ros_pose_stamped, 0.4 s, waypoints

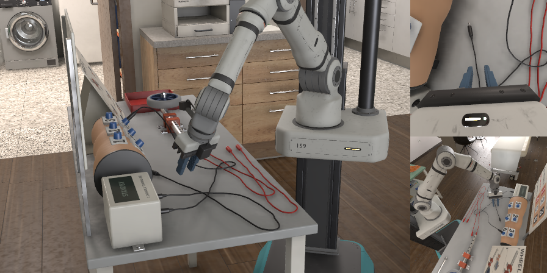R 536 -310 52, -26 -40 -88, -83 56 -1, 26. Base. Camera 1863 97 624, -91 -24 -33, -25 97 -3
pose: {position: {x: 0.5358, y: -0.3102, z: 0.0520}, orientation: {x: 0.450, y: -0.858, z: 0.121, w: 0.217}}
gripper: {position: 0.0262}
base: {forward: 0.0000, left: 0.0000, turn_left: 0.000}

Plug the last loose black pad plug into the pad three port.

pose: {position: {x: 0.4928, y: -0.3832, z: 0.0967}, orientation: {x: 0.470, y: -0.839, z: 0.146, w: 0.232}}
base: {forward: 0.0001, left: 0.0000, turn_left: 0.000}
